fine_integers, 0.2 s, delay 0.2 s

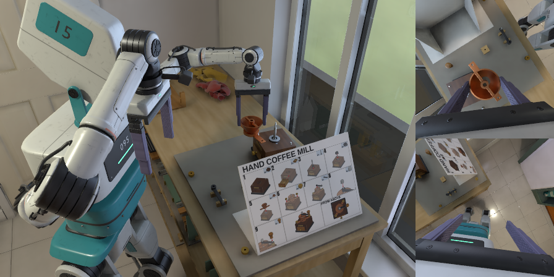R 294 -83 483, 0 0 -100, 0 -100 0, 128. L 425 459 226, 4 -18 -98, -96 -27 1, 86. Base. Camera 615 -675 1001, -25 76 -60, 96 28 -4
29413,-8277,48290,-31409,19,5,12800,42548,45943,22589,24079,-18187,2186,8640,0,0,0

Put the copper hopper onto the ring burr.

29373,-8284,48363,-31408,7,5,12800,49097,51487,25592,27554,-13206,2492,7940,0,1,-1
